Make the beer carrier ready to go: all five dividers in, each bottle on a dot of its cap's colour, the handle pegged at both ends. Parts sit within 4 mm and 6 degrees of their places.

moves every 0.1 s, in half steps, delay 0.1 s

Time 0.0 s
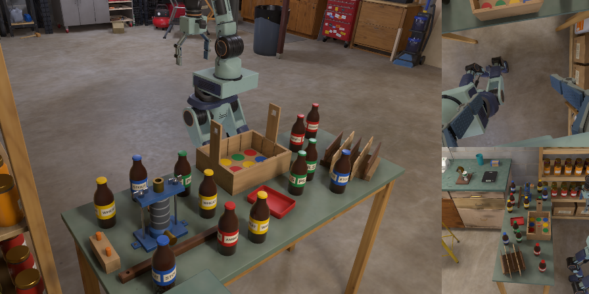C530 R475612622500600501430501428138e490525707

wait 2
R500502500e501490498
Re503480495
Re503472493
Re504466491
Re505462488
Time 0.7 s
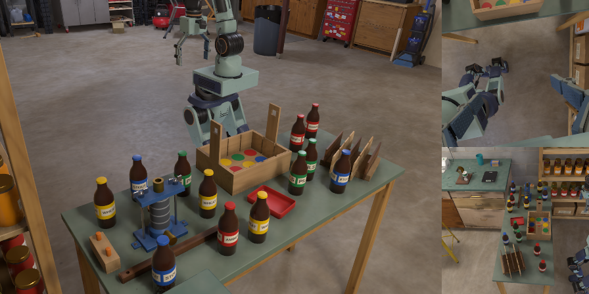C530 R475612622500600501430501428138e490522706

Re507460486
Re507458486
Re509460486
R500500500e509466486
Re505474488
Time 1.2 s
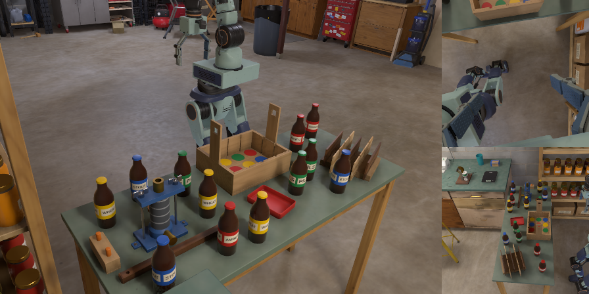C530 R475612622500600501430501428138e493511702

R500498500e504480493
hold
hold
hold
hold
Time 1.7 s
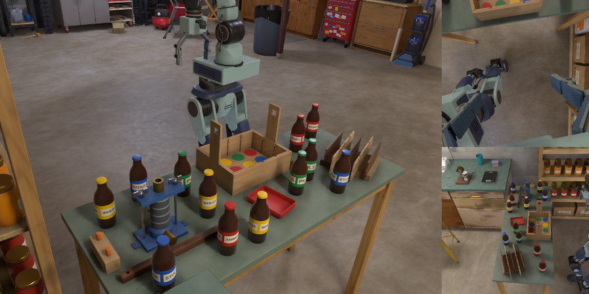C530 R475612622500600501430501428138e494506700

B501500500
B510499500
B524498500
B539498500
B550497500
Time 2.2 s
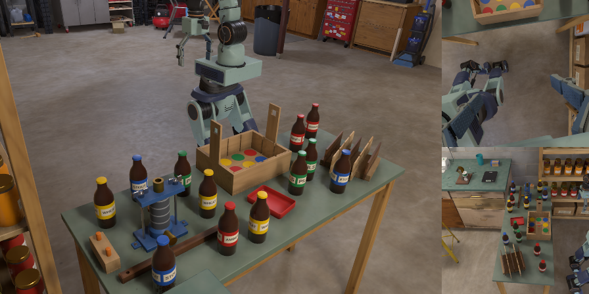C530 R479612617500600500430501428138e497506697

B556497500
B554497500
B549497500
B538497500
B524498500
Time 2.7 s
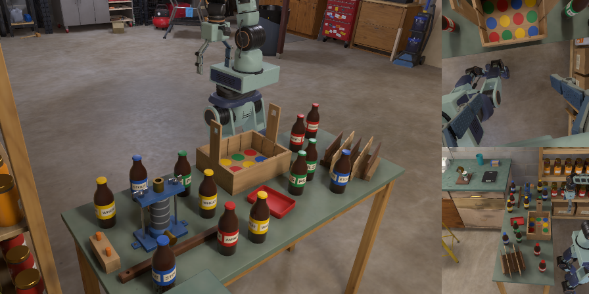C530 R499612596500600501430501428138e516506676

B509499500
hold
hold
hold
hold
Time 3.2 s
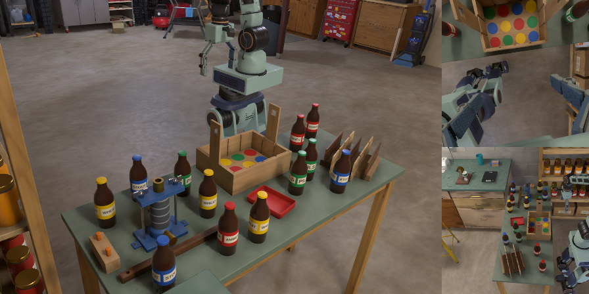C530 R501612593500600501430501428138e520506671

hold
R501486498500500500460
R508476490500502500460
R523486474500506500460
R539504456500512500460
R559518439500516500460
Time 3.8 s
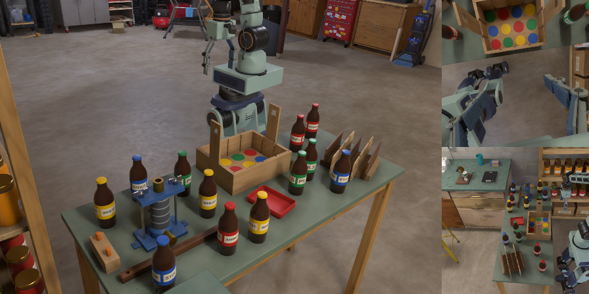C530 R504608591500600501429501430112e521506670

R573526433500520500460
R581530435500524500460
R586532438500526500460
R589534444498528499472
R591534452498530499500
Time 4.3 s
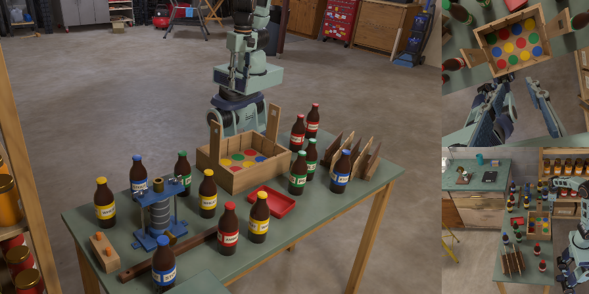C530 R524615574500600502416500446040e550506647

R597532458498532499500
R598534464500532498500e567526472
R602534470500532498500e569528478
R603534476498532499500e565528487
R603532484498534499500
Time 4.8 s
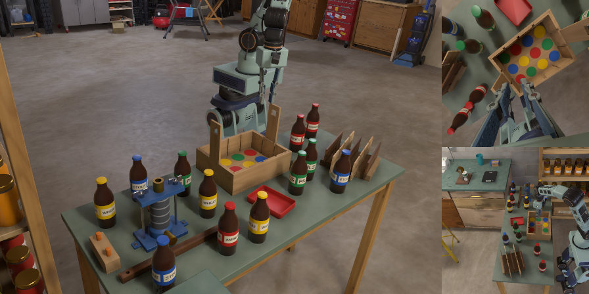C530 R550625562500600501404500473026e570513637

R602532488500534498500
R603534494500532498500
R605534500500532498500
R604534506500534500500
R603534510500532500500e559538517
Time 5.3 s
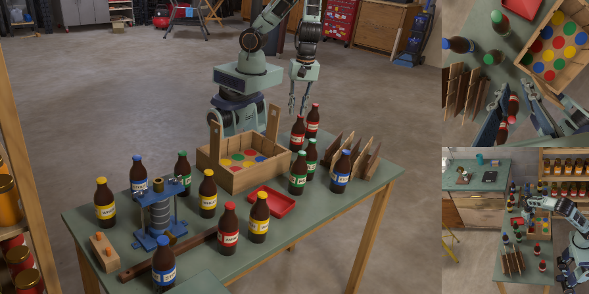C530 R579634560500600500400500504026e587522636

R605534516500532498500e557536523
R604534523500530498500e551534525
R601534525500528498500e548534528
R598536530500528498500
R595538535500526498500
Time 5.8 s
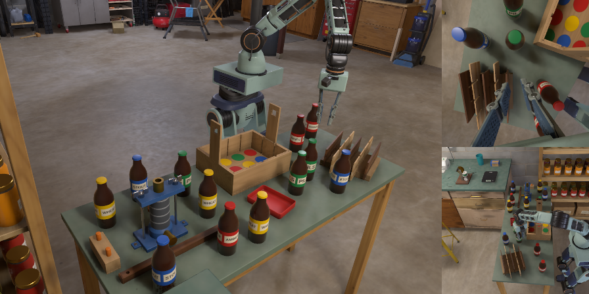C530 R607643565500600500406499533026e602533642

R594544539500524500500
R585550539500520500500
R575554540500516498500
R548554528500510498500e528536516
R524550515500506498500
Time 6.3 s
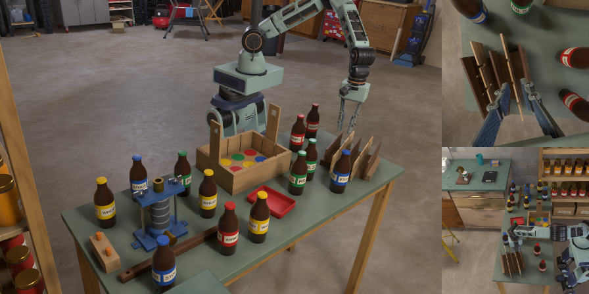C530 R631656575499600500415499552026e613543650

R509530504
R502508500
hold
hold
R495510497
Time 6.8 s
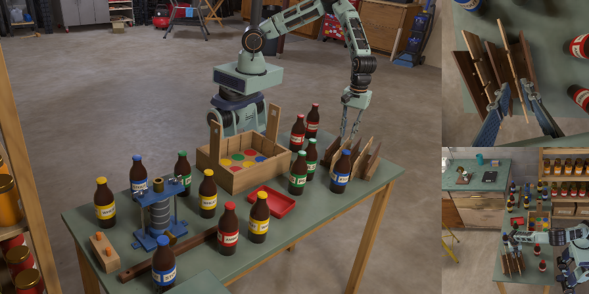C530 R634663577500600500416500555026e616547650

R490522494
R492536494
R497544497
R500542500
R502532500
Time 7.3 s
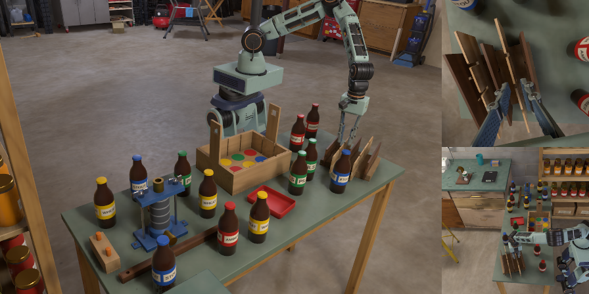C530 R633670576500600500416500555026e617551647

R500516500
hold
hold
hold
R500500500500500500474
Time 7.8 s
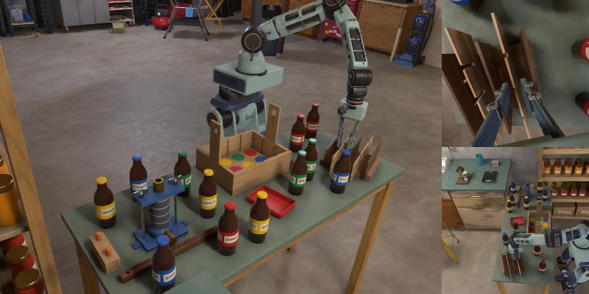C530 R633674576500600500416500555026e618553646

hold
hold
hold
hold
hold
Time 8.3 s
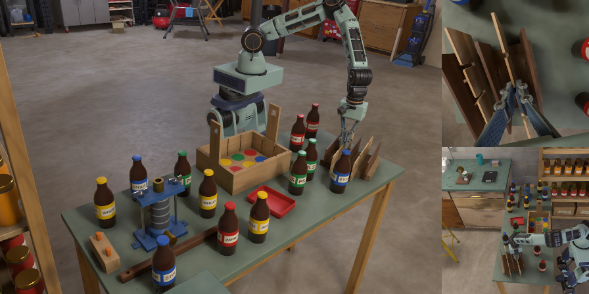C530 R633674576500600500416500555005e618553646

R500496500
R500476500
R500450500e492476516
R494424501e483462523
R488404501e473450525
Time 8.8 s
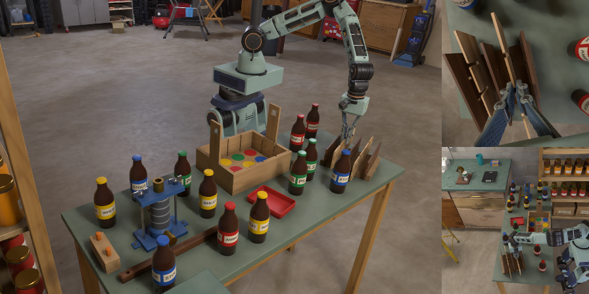C530 R633667576500600500416500555005e617550648

R476396502e467446524
R466396502500502502500
R450404504500504502500
R437412505502504501500
R425420503502506500500
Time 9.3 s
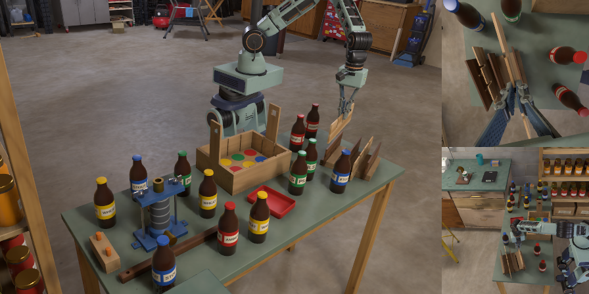C530 R623640577500600499417500556005e607535655

R417430503500506500500e453452517
R408442501500506502500
R403450498500508502500
R400456495500510502500
R397458491500510502500
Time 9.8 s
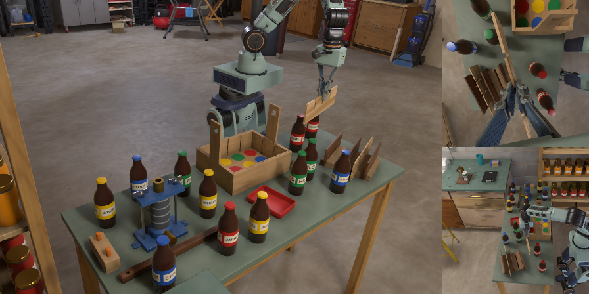C530 R599623577501600500421501562005e592521659

R397460490500510502500
R398462487500510502500e463480492
R397460483500510502500e466484487
R399460481500510502500e465486484
R400460478500510500500e468488479
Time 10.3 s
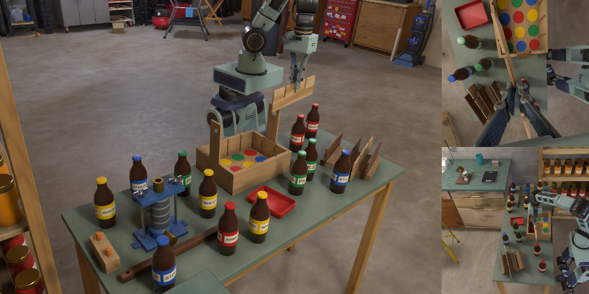C530 R571611574501600500427501569005e580513657

R400462476500510500500e469490472
R399466473500510502500
R400472468500510502500
R403486465499508502500
R410506468498506500500
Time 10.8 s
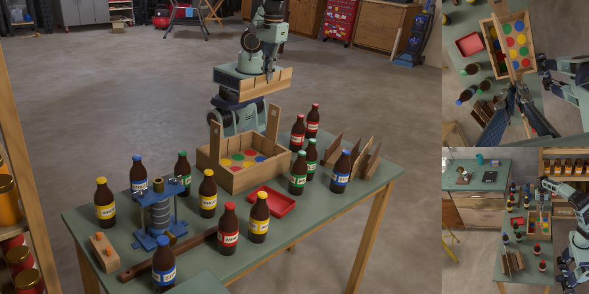C530 R544603566501600501434500575005e571511648

R421530471498506500500
R438550474
R457574482500504502500
R470592487
R484604494e514532445
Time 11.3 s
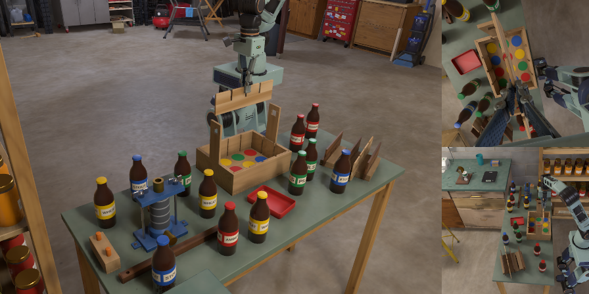C530 R526616560501600501438500578005e568515631

R495606497e515532449
R500606500e511534450
R500602502e507534451
R500584502e504530458
R502560501
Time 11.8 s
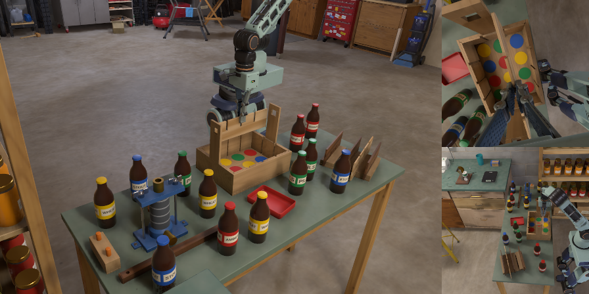C530 R525645559501600501438500578005e571525616

R502530500
R500508500
hold
hold
R500512500
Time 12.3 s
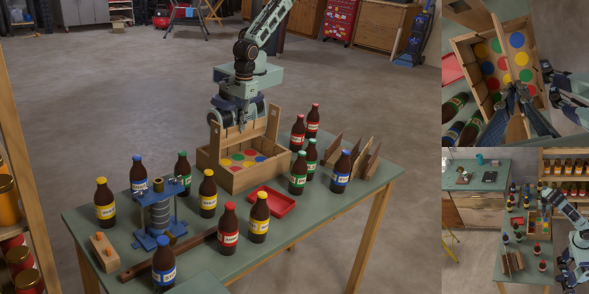C530 R525650559501600500438500578005e571528611

R498524499
R498526499
R500526500
R500538502
R500552500
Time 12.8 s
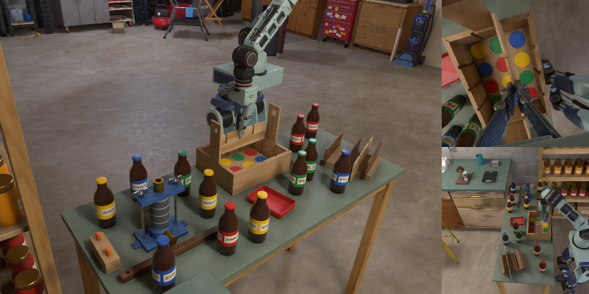C530 R525656559501600501438500578005e571530608

R500560500
R500560500
R500552500e495530472
R500538500e499522480
R502518500e500512490
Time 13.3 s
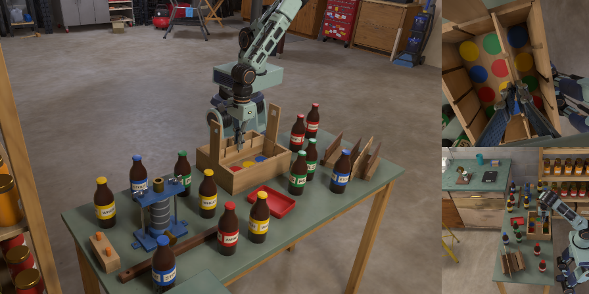C530 R524672559501600501438500578005e569538599

R500504500
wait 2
R500500500
hold
R500500500500500500520
hold
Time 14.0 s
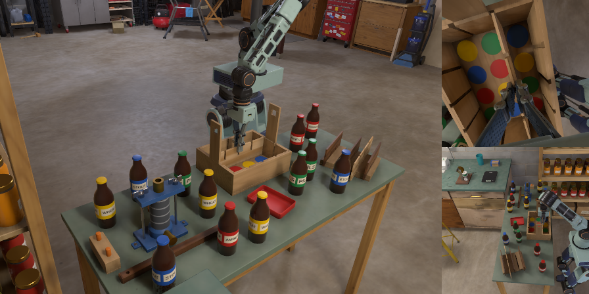C530 R525674559501600500437500578005e569539598

hold
hold
hold
hold
hold
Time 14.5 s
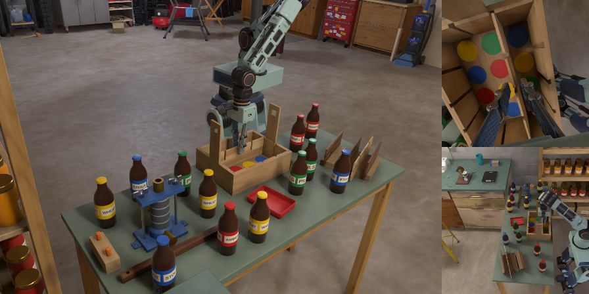C530 R525674559501600500437500578026e569539598

hold
hold
R500476500
R502450500
R512424499
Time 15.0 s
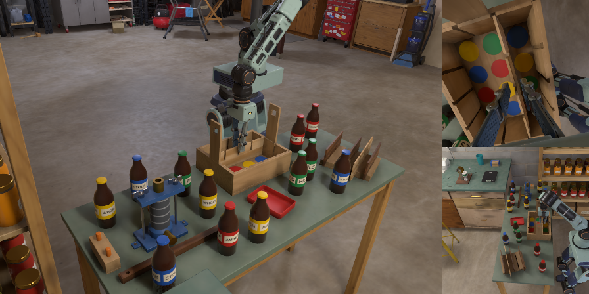C530 R524670559501600500438500578026e569538599

R522410497
R537410493500498500500e526460560
R553420491e532470558
R573440489502496500500
R591456487502494500500
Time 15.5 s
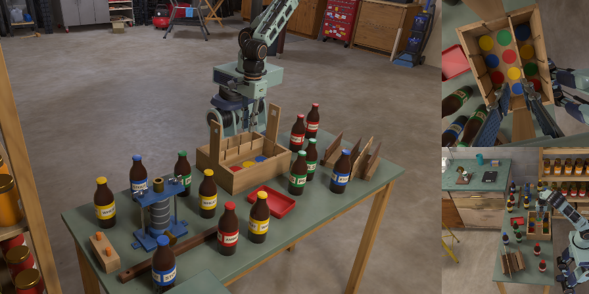C530 R534648557501600500437501577026e575527614

R603476486500492500500
R606492489500492500500
R609502491500492500500
R610508495500492500500e544516522
R610510496500490500500e544518520
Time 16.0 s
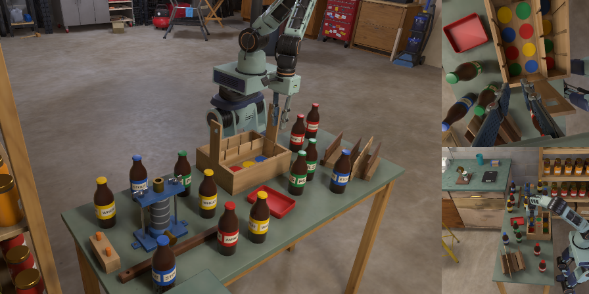C530 R560643555500600500432500573026e585527624

R609510499500490498500e540518519
R608510503500490498500
R610510505500490498500
R611510507500492500500
R609510509500492500500
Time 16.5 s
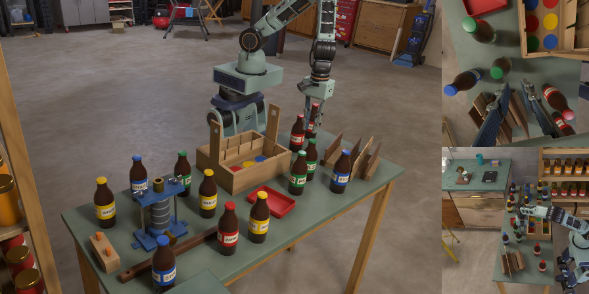C530 R590646555500600500425500567026e596532630

R605510510500490498500
R608510511500490498500
R607510516500492498500e535532518
R607512518500492498500
R606516522500492498500
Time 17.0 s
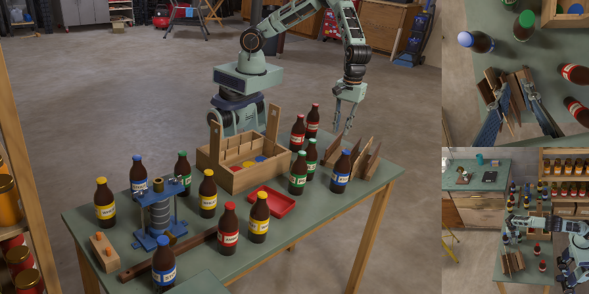C530 R622649559500600500420500560026e606539636

R604520523500494498500
R594528523500494500500
R586536523500494500500
R557544515
R527544508
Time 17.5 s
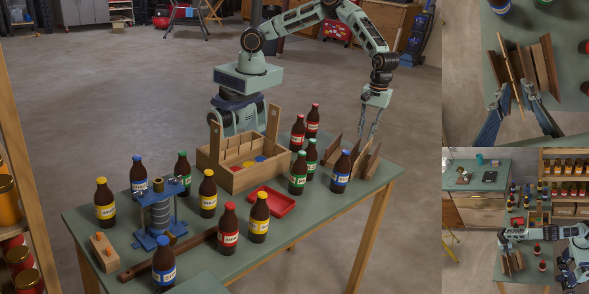C530 R648657565499600500416499555026e615550638

R508528500
hold
hold
hold
hold
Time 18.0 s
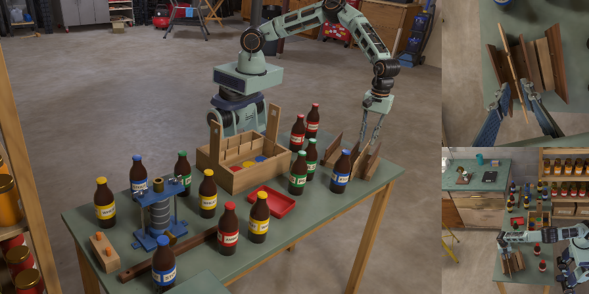C530 R650662565500600500416500555026e617554637

R498530500e508516498
R498556500e513530493
R500562500e512532491
R500548500500500498500e508524492
R500526500
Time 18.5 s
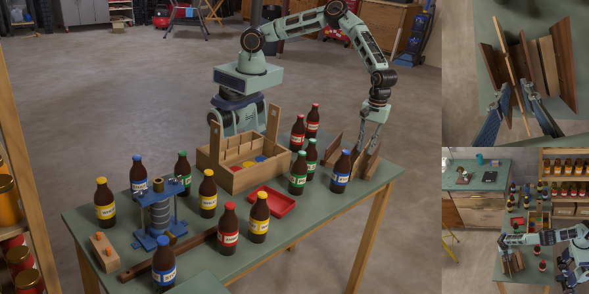C530 R650671565499600500416499555026e619559636

hold
R500500500
hold
R500500500500500500474
hold
hold
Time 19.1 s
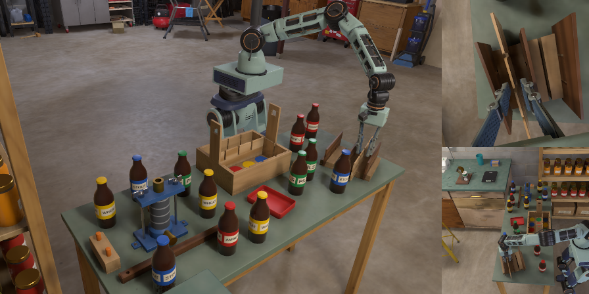C530 R650675565500600500416500555023e619561636

hold
hold
hold
R500496500
R500478500
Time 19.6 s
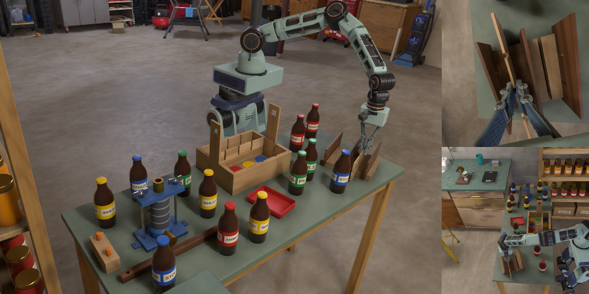C530 R650675565500600500416500555005e619561636

R500454500
R500428500
R498406500
R489398498
R481398496e477452516
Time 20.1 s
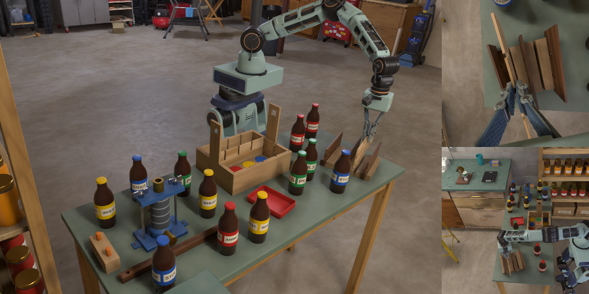C530 R649657565501600500416501555005e616553638

R468406493
R455416492500502502500
R436430489500504502500
R421446486500506500500
R408464483500508500500
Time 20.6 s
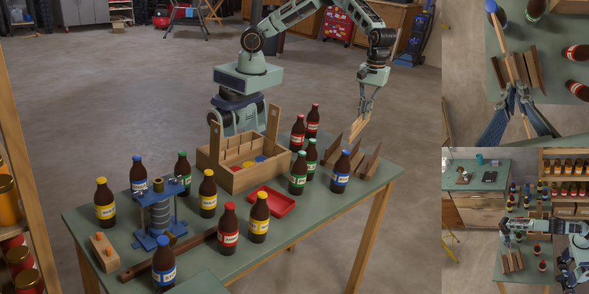C530 R637634563501600500418501557005e608539642

R401480482502508501500
R397492481500508502500e473476492
R397500483500508500500e475480491
R395504484500510500500
R395504482500510502500
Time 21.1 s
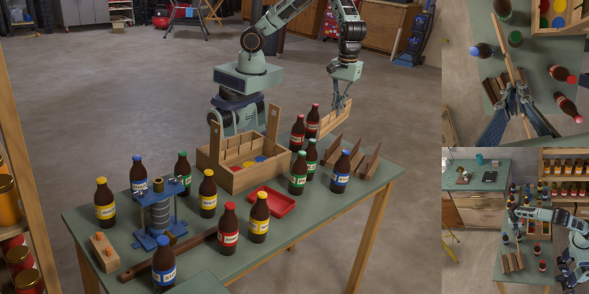C530 R609630558501600500422501563005e598529640

R397504481500510502500
R397504483500510502500
R397504483500510500500
R397504481498510500500
R397504481498510500500e477498471
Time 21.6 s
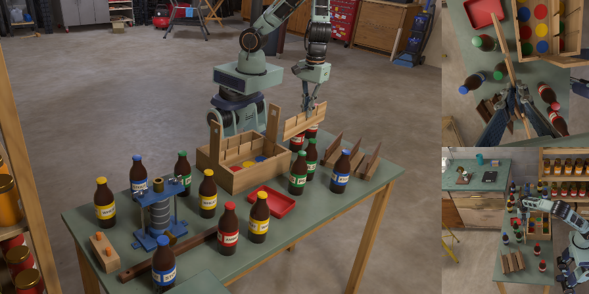C530 R581632553502600500429501570005e590525633

R395504484500510502500
R397508483500508502500
R397512481500508502500
R397520481498508500500
R404530484498506500500
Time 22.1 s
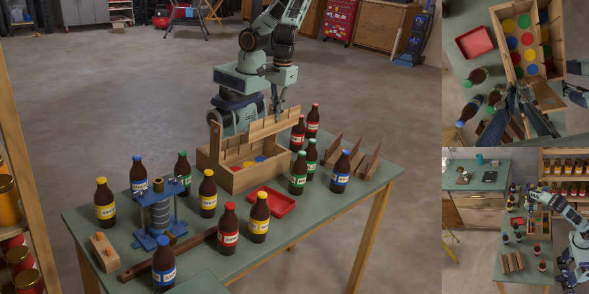C530 R552634548501600500435501576005e582525623

R419544488500506500500
R436556489
R461558493
R485548497e504524474
R498528500e509516487
